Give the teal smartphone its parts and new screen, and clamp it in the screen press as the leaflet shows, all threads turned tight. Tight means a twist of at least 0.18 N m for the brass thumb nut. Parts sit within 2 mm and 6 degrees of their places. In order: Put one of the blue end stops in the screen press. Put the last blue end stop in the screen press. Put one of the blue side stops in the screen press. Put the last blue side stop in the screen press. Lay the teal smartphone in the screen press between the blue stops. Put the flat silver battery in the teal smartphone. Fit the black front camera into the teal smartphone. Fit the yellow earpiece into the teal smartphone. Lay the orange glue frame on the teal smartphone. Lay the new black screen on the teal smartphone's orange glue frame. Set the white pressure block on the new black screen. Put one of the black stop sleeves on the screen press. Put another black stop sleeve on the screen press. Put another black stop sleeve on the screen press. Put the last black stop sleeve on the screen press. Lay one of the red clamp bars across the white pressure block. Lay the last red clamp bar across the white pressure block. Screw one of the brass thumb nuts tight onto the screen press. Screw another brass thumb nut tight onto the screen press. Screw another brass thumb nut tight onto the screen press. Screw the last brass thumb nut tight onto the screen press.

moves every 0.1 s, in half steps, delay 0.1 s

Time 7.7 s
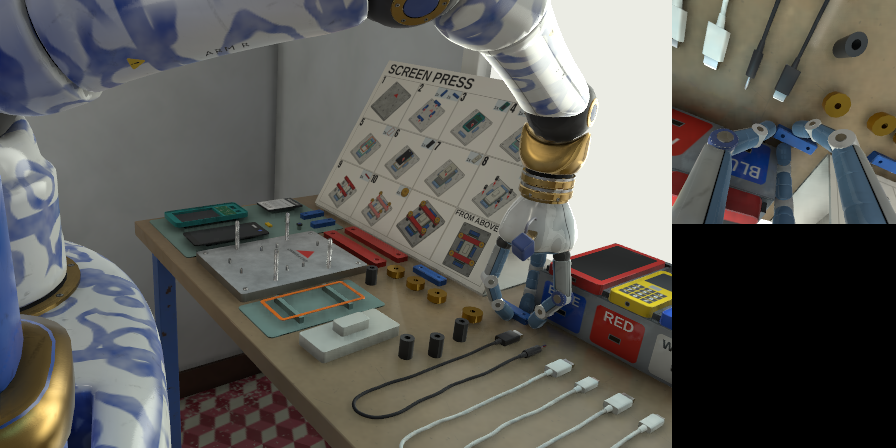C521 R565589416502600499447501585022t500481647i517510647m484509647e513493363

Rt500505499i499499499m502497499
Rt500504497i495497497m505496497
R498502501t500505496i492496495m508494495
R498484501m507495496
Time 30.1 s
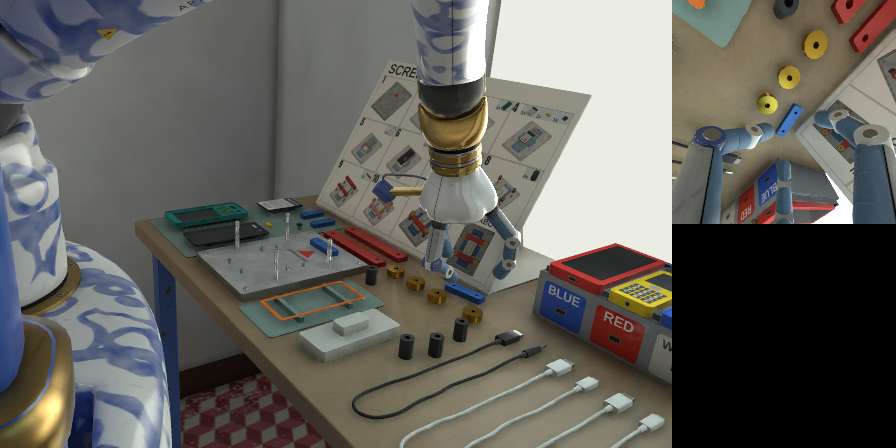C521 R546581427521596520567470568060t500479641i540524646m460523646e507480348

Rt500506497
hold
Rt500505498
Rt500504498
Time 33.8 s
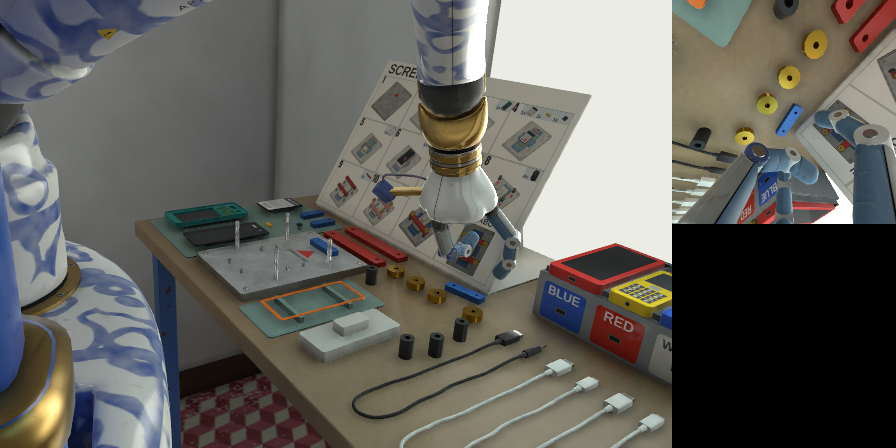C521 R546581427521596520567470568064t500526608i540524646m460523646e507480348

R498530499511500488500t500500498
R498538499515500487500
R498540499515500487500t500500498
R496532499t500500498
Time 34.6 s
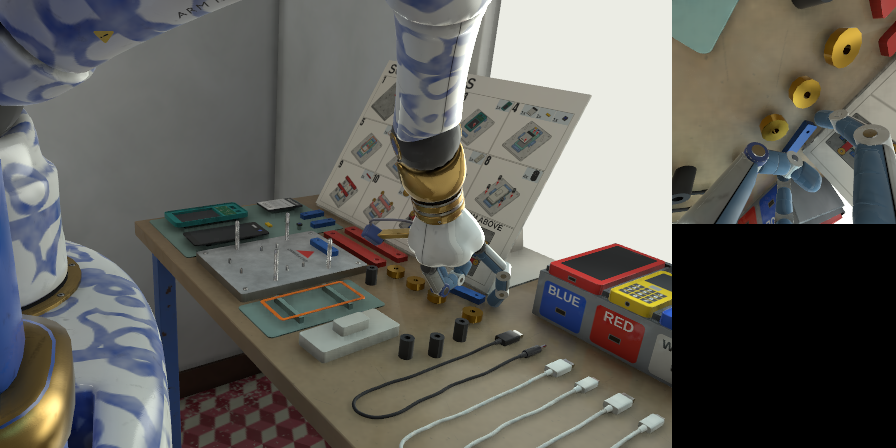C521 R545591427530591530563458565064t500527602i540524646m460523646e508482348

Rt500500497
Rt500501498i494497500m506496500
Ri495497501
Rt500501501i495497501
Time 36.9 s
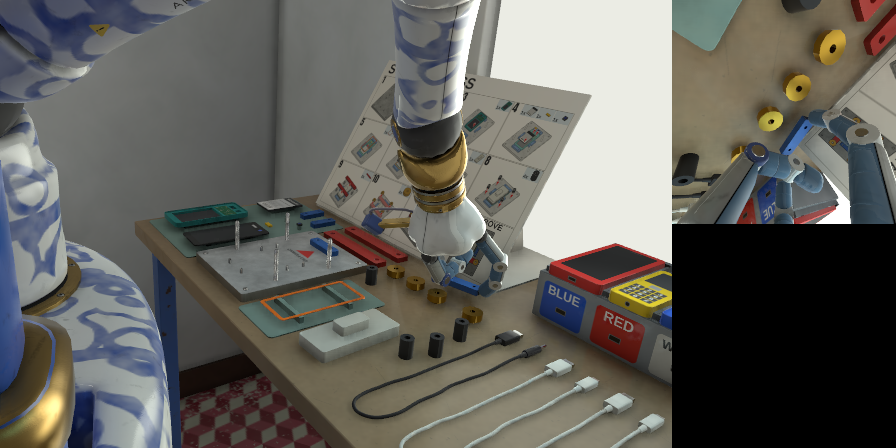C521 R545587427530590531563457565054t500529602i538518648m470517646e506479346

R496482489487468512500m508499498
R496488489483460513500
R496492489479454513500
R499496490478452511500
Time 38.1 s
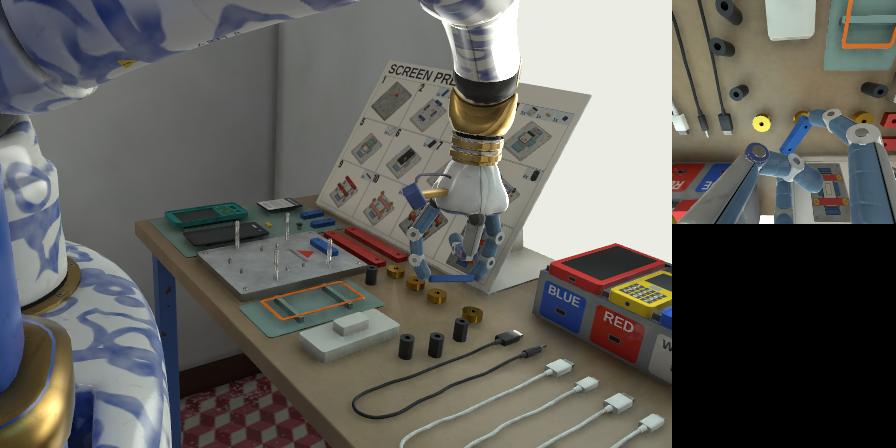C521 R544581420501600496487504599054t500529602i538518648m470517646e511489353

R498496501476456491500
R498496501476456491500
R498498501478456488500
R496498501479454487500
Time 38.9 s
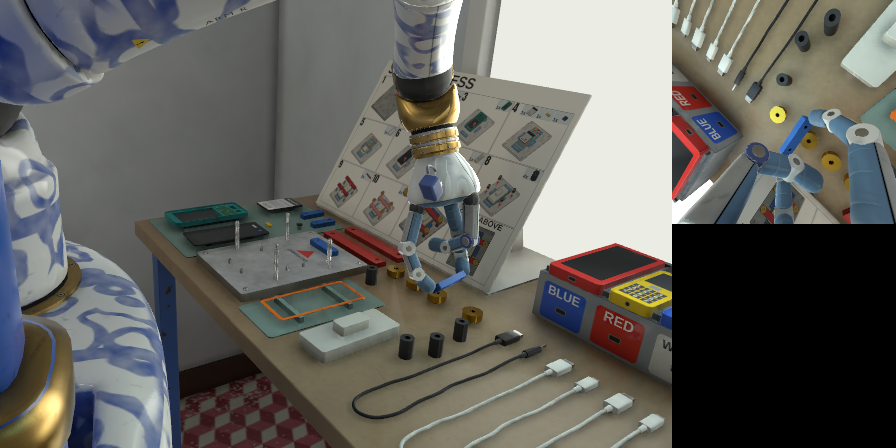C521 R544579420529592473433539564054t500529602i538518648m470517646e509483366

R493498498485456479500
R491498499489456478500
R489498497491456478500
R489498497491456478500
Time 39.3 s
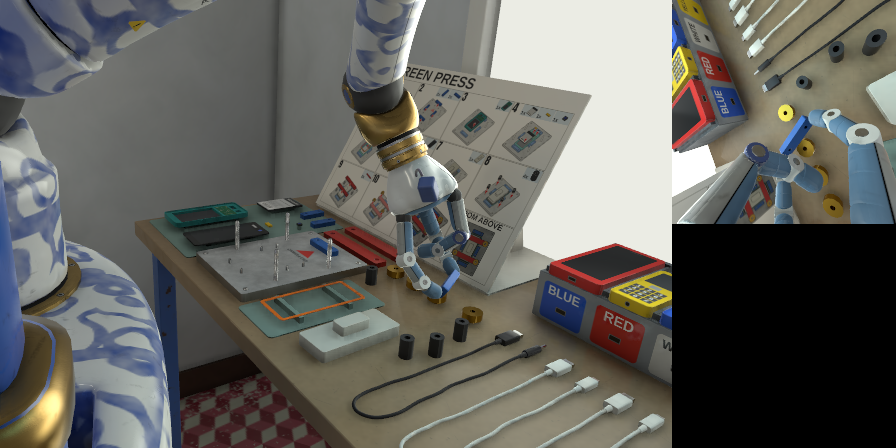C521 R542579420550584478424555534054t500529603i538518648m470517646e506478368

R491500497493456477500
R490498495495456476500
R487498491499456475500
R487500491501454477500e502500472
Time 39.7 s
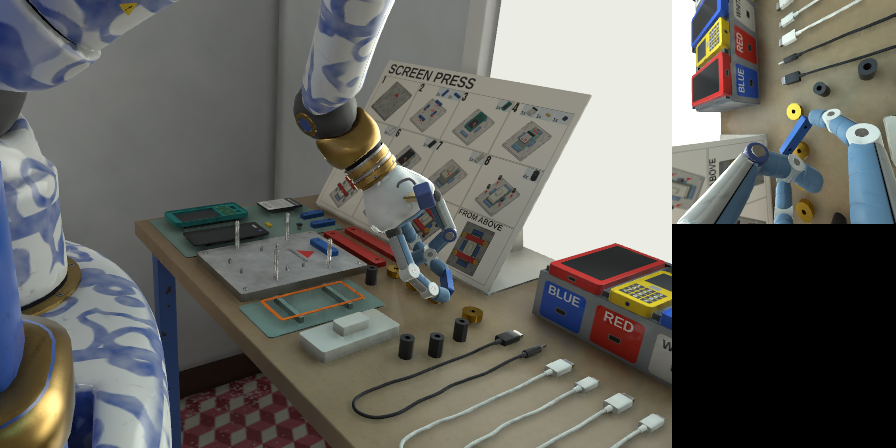C521 R540578419568573493428569506054t500529602i538518648m470517646e504474367

R487502491501454477500e516522451
R486504490504458478500e522534443
R487508491505466482500e523540445
R489514491504476486500e523546451
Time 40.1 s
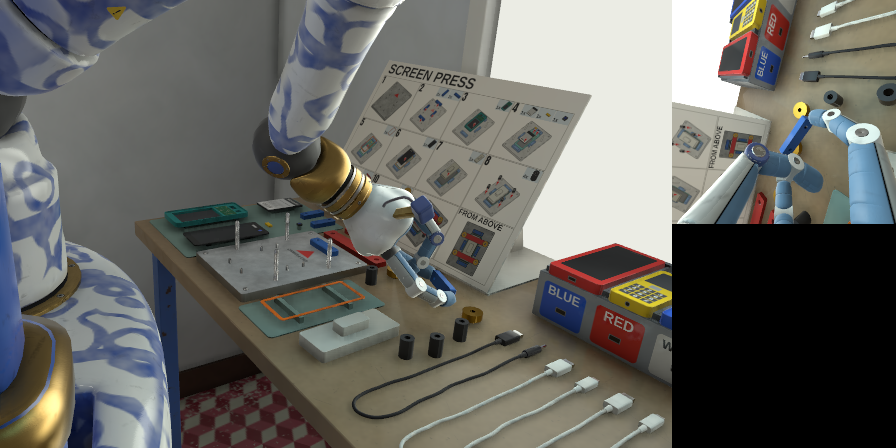C521 R537579418577560519441580485054t500529603i538518648m470517646e506477358

R494518494502488493500e518540469
R498518499e512528492
R500512500e505514503
R500506500
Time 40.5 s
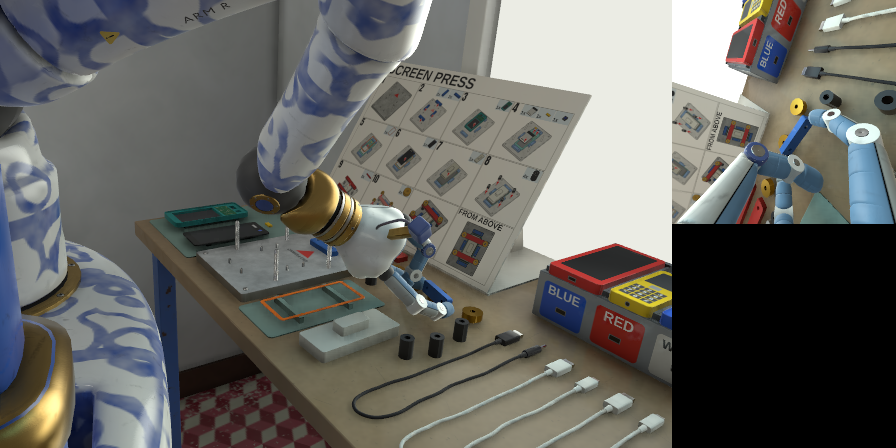C521 R535582417578555528448583480054t500529602i538518648m470517646e510485352

hold
hold
hold
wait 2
R494504500
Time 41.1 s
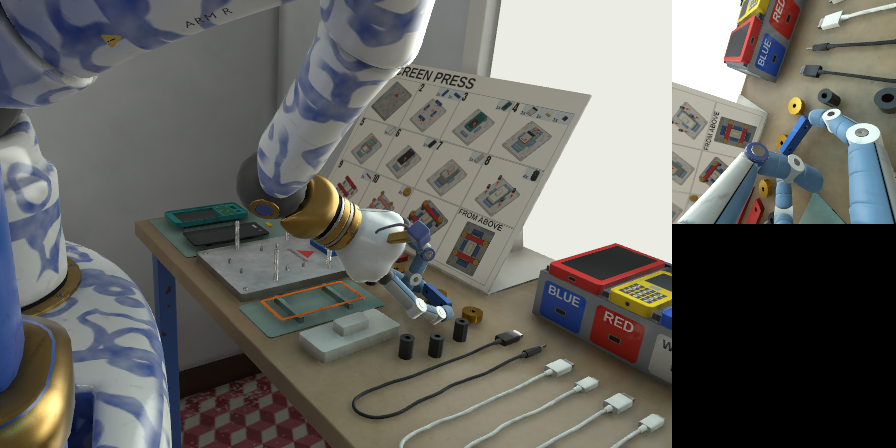C521 R535583417578555528448583480054t500529602i538518648m470517646e510486352

R486508502
R484512503
R486512502
R490512501
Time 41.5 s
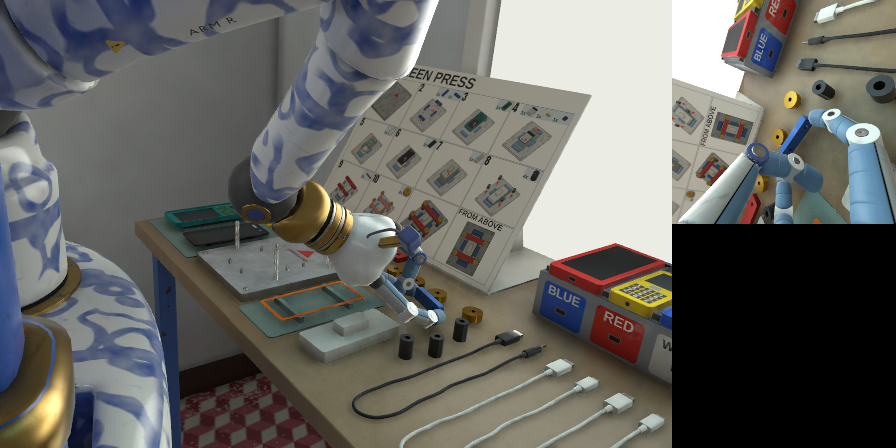C521 R533585417578555528448583480054t500529603i538518648m470517646e511488353

R496510501
hold
hold
hold
Ri506504500m494503500
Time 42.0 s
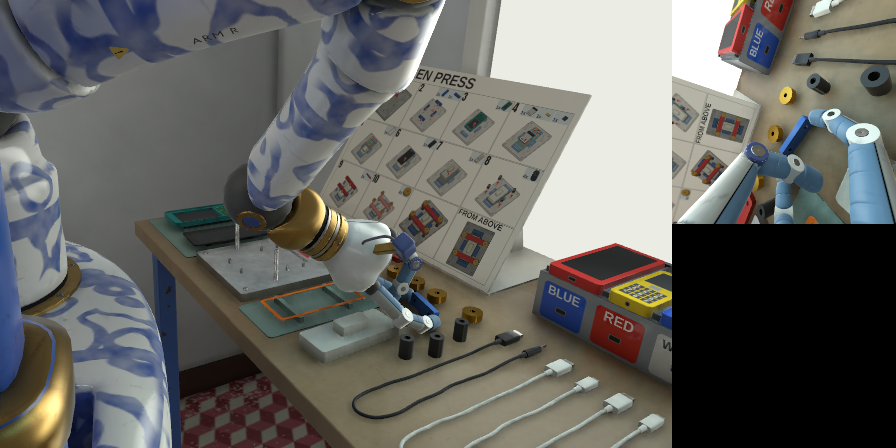C521 R532586418578555528448583480054t500529603i538518648m470517646e512490354

Ri508504500m493504501
Ri508505500m492505501
Ri508506500m493504500
Ri507507500m493505500
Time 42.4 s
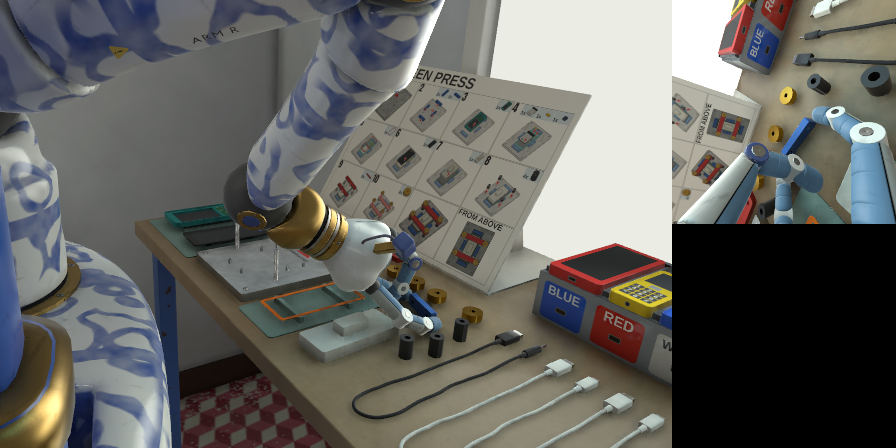C521 R532586418578555528448583480062t500529602i543520647m465519647e512490354

Ri505507500m494505500
Ri503507501m494507500
Ri500507501m494508500
Ri498507501m494509500
Ri497506501m494510500
hold
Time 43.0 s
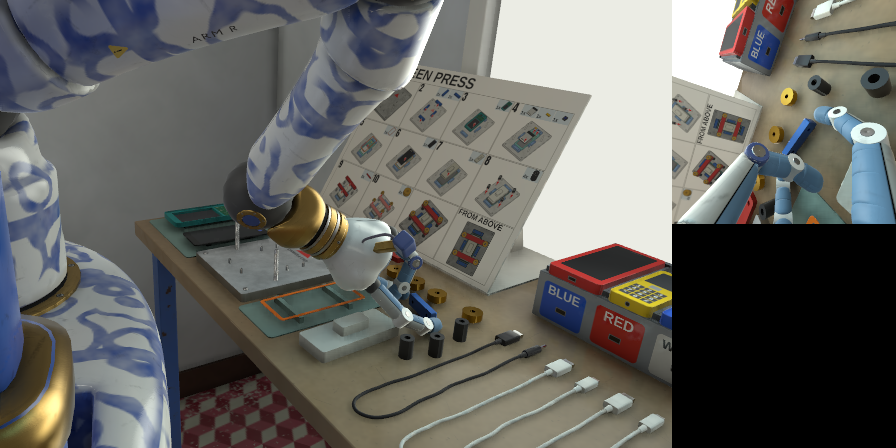C521 R532586417579555528448583480066t500529602i543521648m459522646e512490354

hold
R501496502497500509500
R505488503494500521500
R509486503490498530500i500498499m499501500
R513490502487498540500i502495499
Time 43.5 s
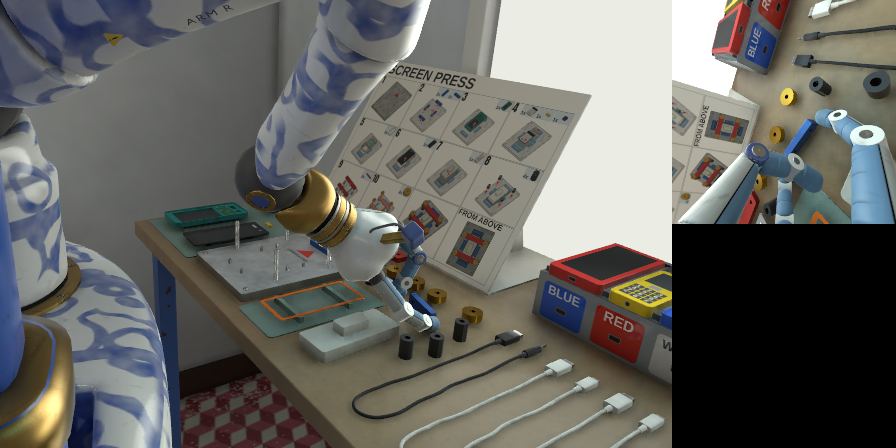C521 R533584418573563526441577478070t500529603i541526649m457528646e510485353

R513494502481498548500i501497499m501496500
R514496504479498555500i500501499e465444502
R512498507480498558500i500503499e488482493
R512500507480500558500e511516495
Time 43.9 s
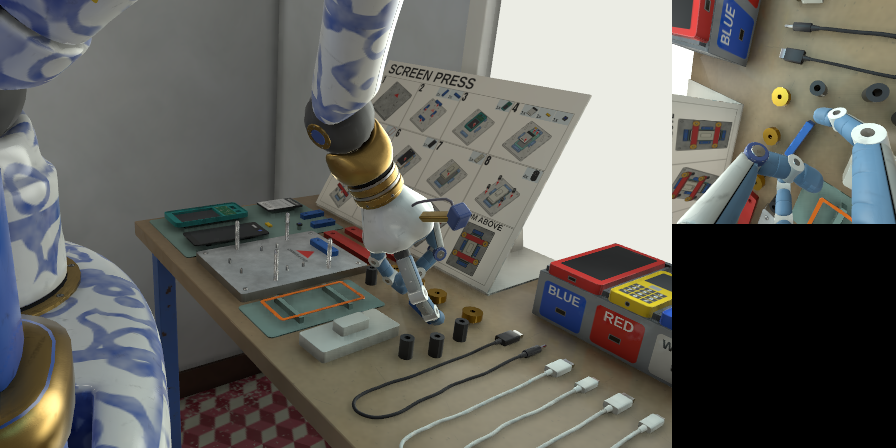C521 R535584418546587516419549468068t500529602i542522647m457524646e502471351

R511502507478498559500e529546498
R508504506478498559500
R506506505480498558500
R503506503483496553500
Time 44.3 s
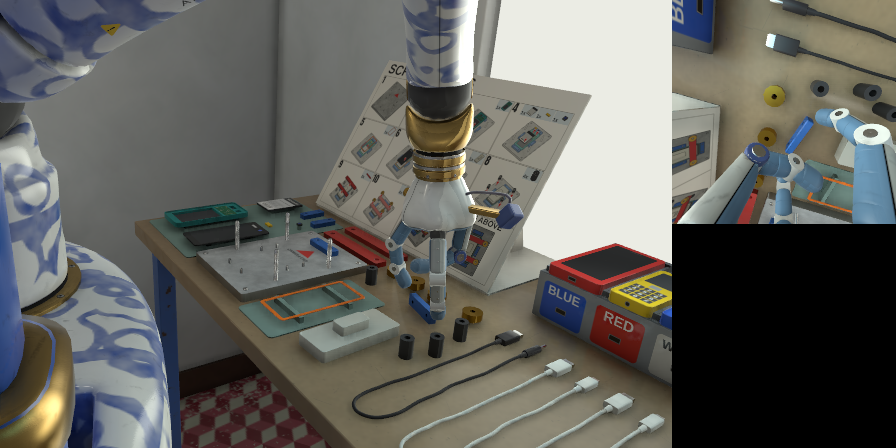C521 R538585418507600501407507464068t500529603i542524647m457524646e507479351

R503504503485496540500e523554541
R502502501491498526500
R501500502495500512500
hold
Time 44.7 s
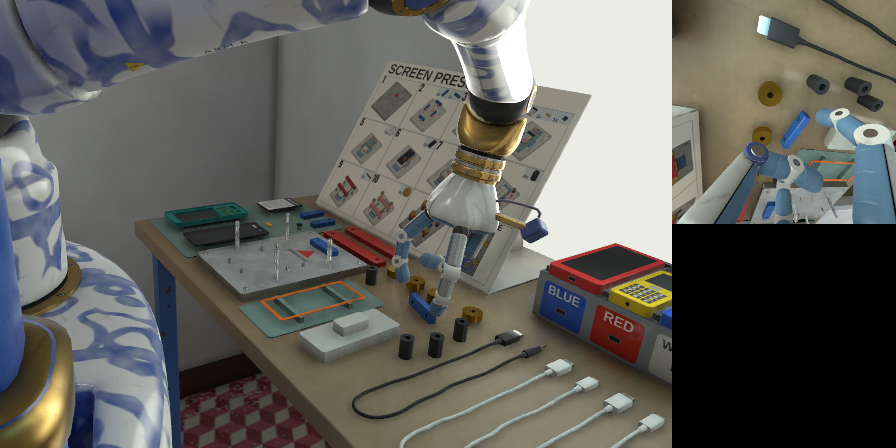C521 R538586419481598492409479463069t500529602i542524647m457524646e512491358

hold
hold
R501500498
hold
hold
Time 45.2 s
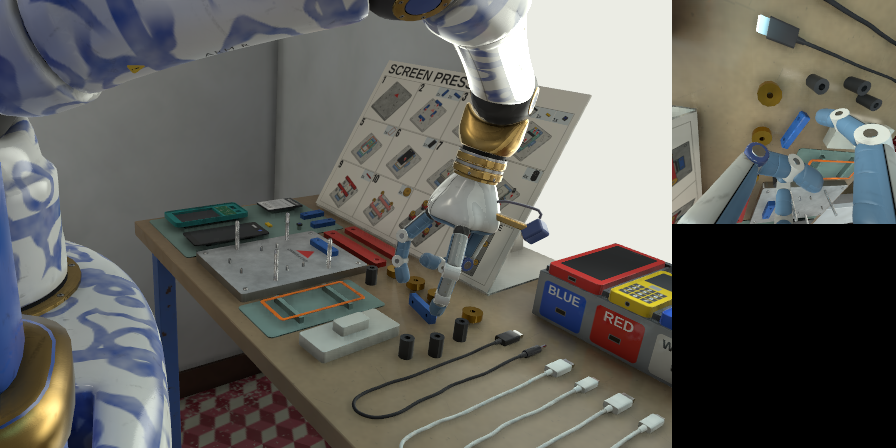C521 R538586419481598492409479463069t500529602i542524647m457524646e512492358

R501500498
hold
hold
hold
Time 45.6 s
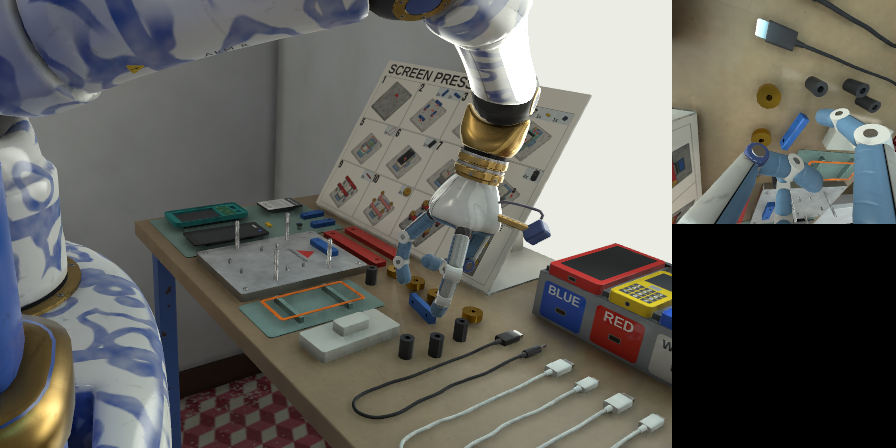C521 R538586418481598492409479463069t500529602i542524647m457524646e512492358

hold
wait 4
R499500502
hold
hold
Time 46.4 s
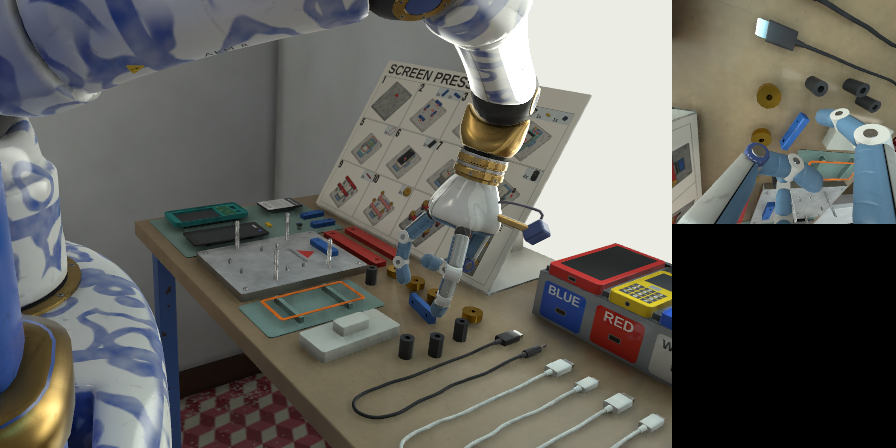C521 R538586418481598492409479463068t500529603i542524647m457524646e512492358

R500498500
hold
R500500500
R501510498499500498500
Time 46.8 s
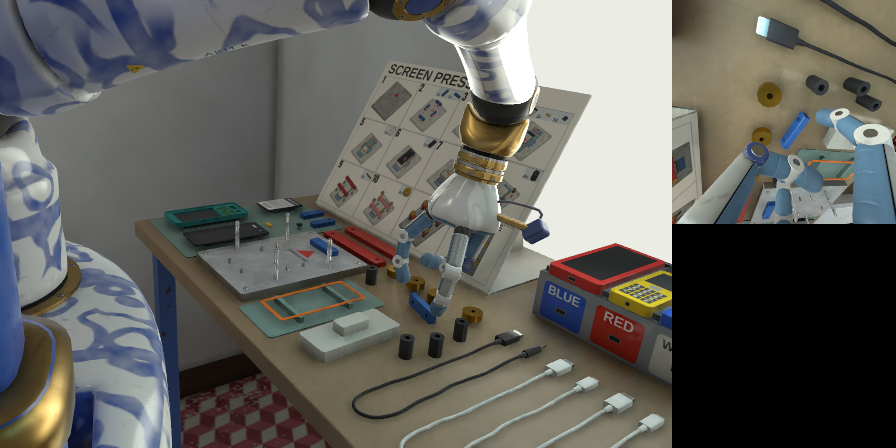C521 R538585418481598492409479463069t500529602i542524647m457524646e512492358

R505518496
R504520499
R500518500
R500512500
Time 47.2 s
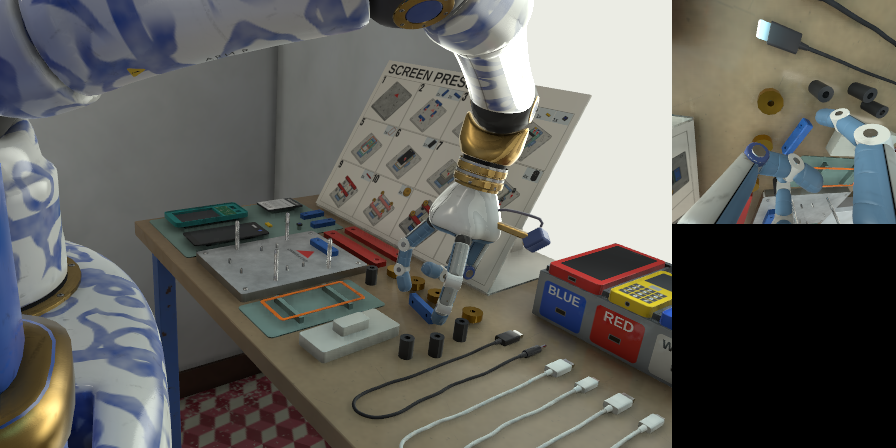C521 R538589418481598491409480463069t500529602i542524647m457524646e513494359

R500504500
hold
hold
Ri493496500m506497501
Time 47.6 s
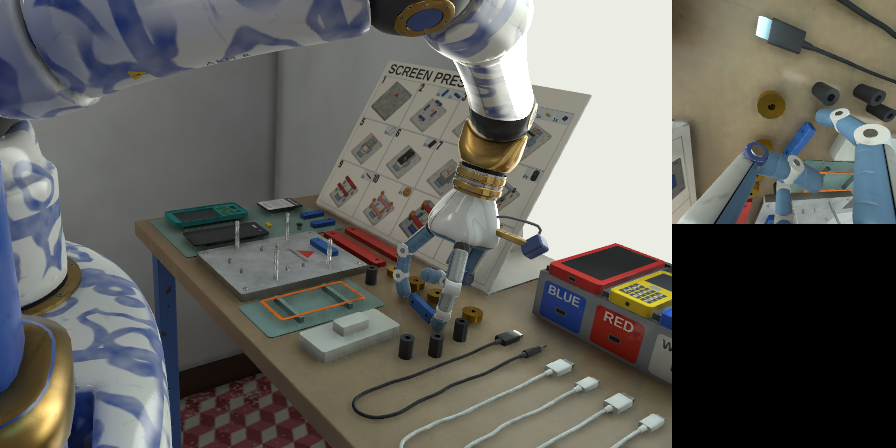C521 R538590418482598491409480463069t500529603i542524647m457524646e513494359

hold
Ri493497500m506497500
Ri494497500m507497500
Ri494497500m506497500
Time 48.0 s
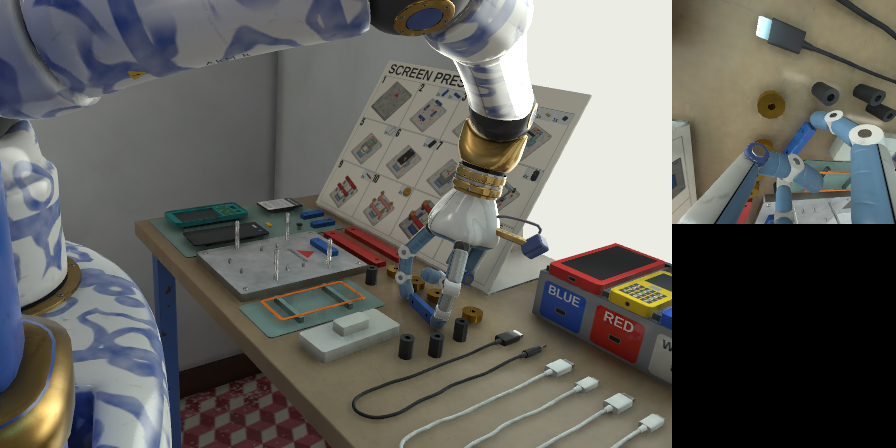C521 R538590418482598491409480463060t500529602i536521647m463521647e513494359

Ri494497500m506497500
Ri493497500m507497500
Ri492497499
Ri490497498
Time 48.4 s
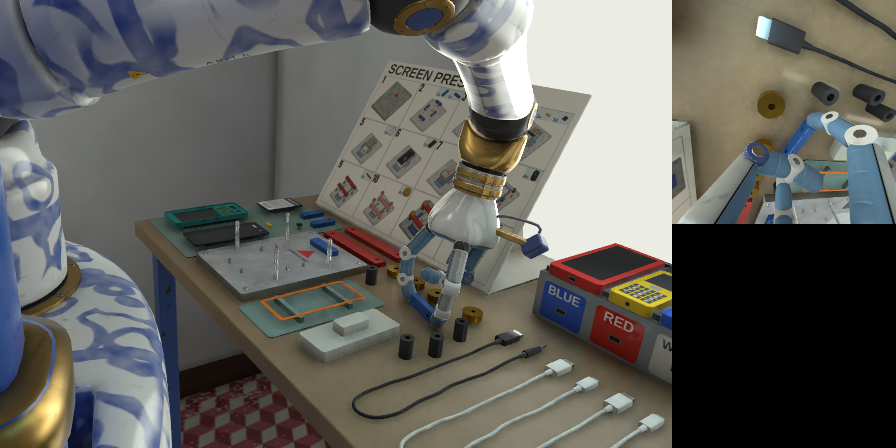C521 R538590418482598491409480463055t500529603i534518647m465519647e513494359

Ri490499498
Ri489500498
Ri489501498
R500500500
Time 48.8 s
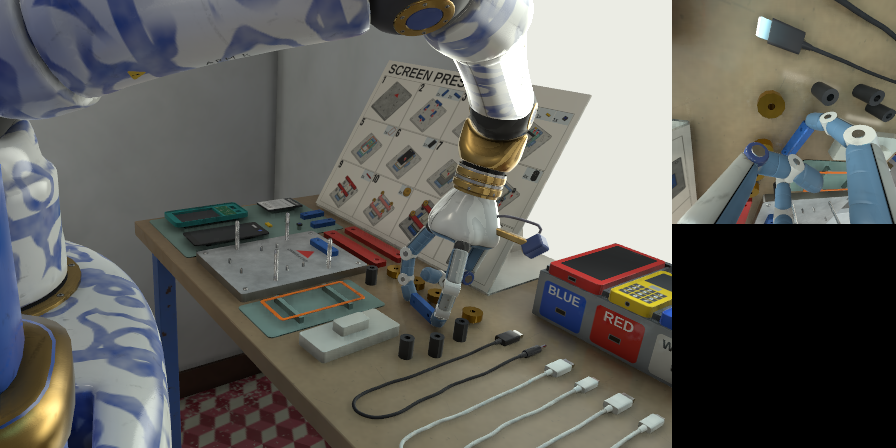C521 R538590418481598492409480463055t500529602i533518647m465519648e513494359

R500496500501502496500
R498490501503502491500
R496488499507500481500
R495490497512500469500e478440475
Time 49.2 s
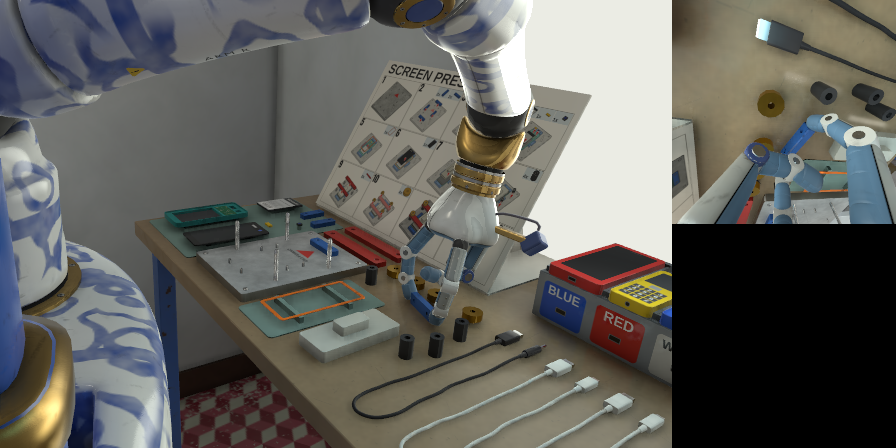C521 R538589418485599493408483464055t500529603i531520647m464518648e513492358

R493492496515500460500
R491492497518500455500
R490492495519500452500e462430491
R490494495519500452500e469450488
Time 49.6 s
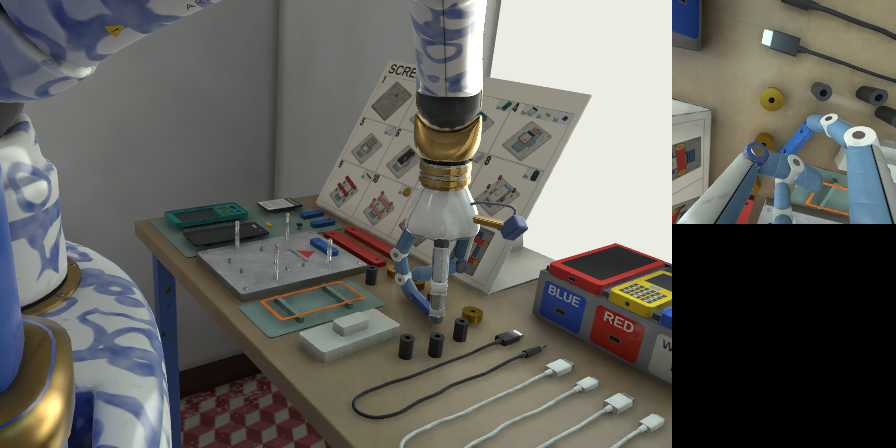C521 R538587418512599503408512463055t500529602i531520647m464518648e506478353

R488494493517500453500e489484476
R488494495519500452500e505512467
R491494499521498452500e515532468
R490496501520498456500e524548476
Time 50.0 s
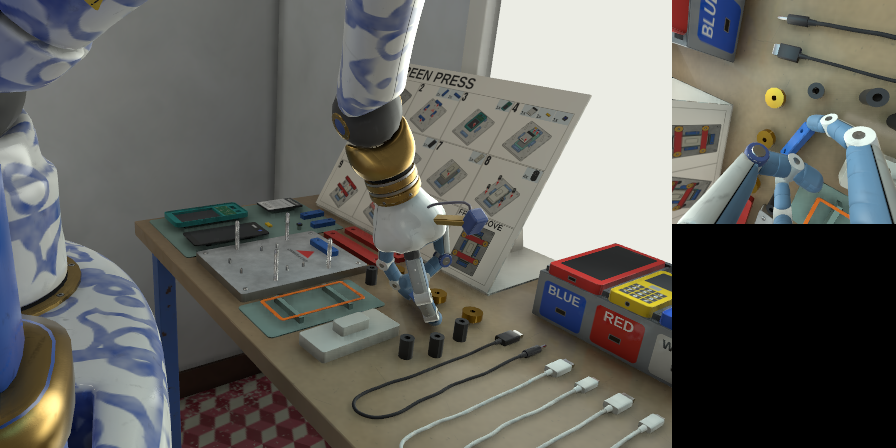C521 R535586417544588516418547466055t500529602i531520647m464518648e503473349

R492498502515500466500
R496502501509500481500
R498506501503500491500
R500506500
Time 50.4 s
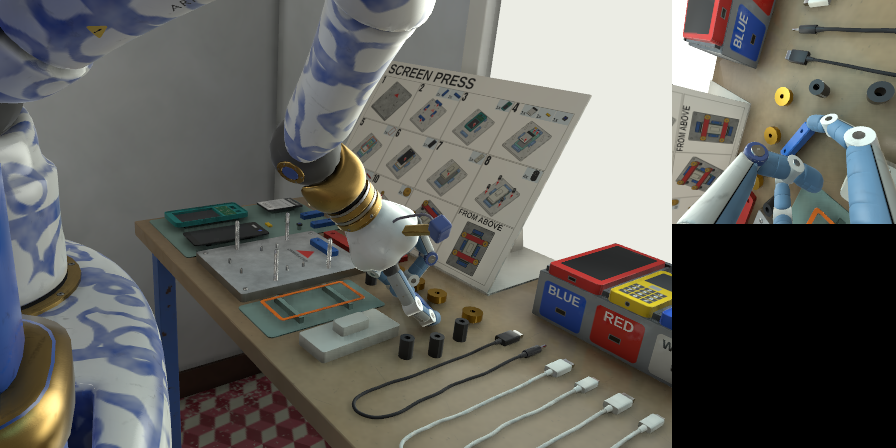C521 R534585417563573526432568472055t500529602i531520647m464518648e507481345

hold
R502502499
hold
hold
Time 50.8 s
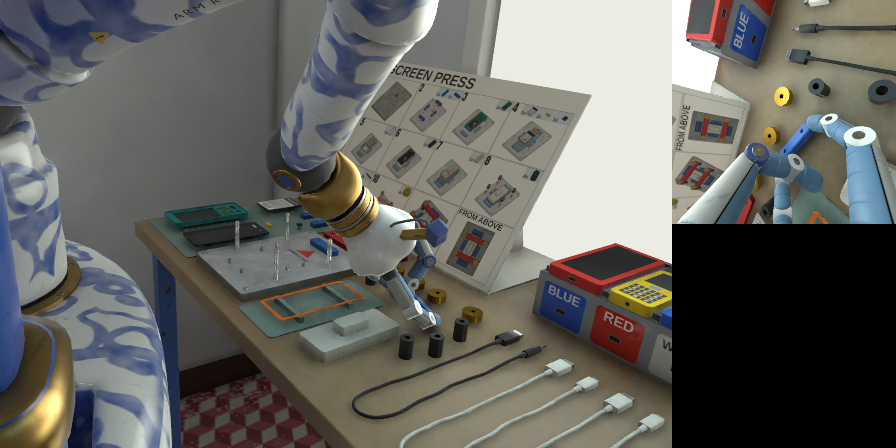C521 R534586417564572526433569472055t500529602i531520647m464518648e508483345

Ri493499499m506499499
Ri498500500m502500500
Ri501500500m500501500
Rt500499500i501501500m499501500
Rt500498501i502502500m498502500
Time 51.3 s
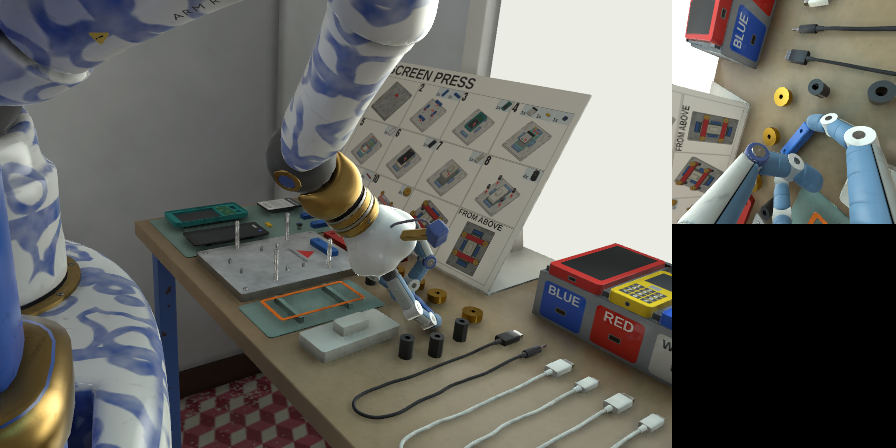C521 R534586417564572526433569472056t500529603i532520647m463518648e508483345

Rt500497501i502502500m498502500
Rt500485517i505503499m496504499
Rt500465532i511506499m492508498
Rt500453534i517509499m487512498
